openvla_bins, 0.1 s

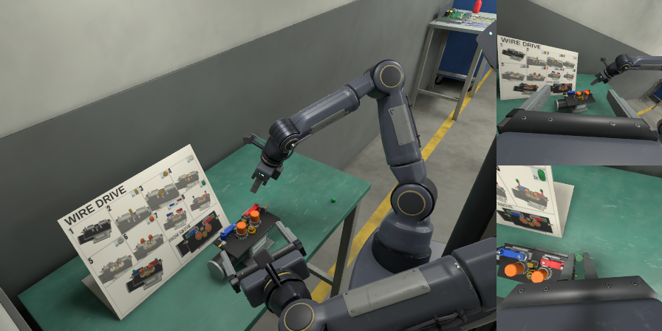R 23 66 1104, -34 67 66, 37 -55 75, 15. L 11 149 680, -33 -36 87, 88 -45 14, 110. Base. Camera 1664, -2 -81 -59

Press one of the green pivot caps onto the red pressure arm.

129 133 121 128 128 127 0 128 128 128 128 128 128 255 128 128 128
